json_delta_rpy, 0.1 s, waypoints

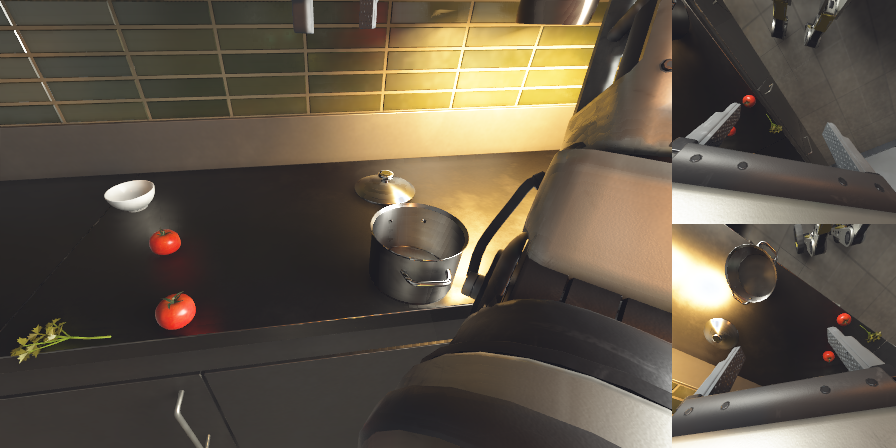R 341 -401 402, 0 0 -100, 0 100 0, 110. L 340 -33 401, 0 0 -100, 0 100 0, 110. Camera 93 -70 411, 49 -65 -58, -80 -61 0

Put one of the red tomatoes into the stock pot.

{"right": {"position": {"x": 0.0, "y": 0.1, "z": -1.1}, "rotation": {"roll": 0.0, "pitch": -0.1, "yaw": 0.0}}, "left": {"position": {"x": 0.0, "y": 0.1, "z": 26.6}}}
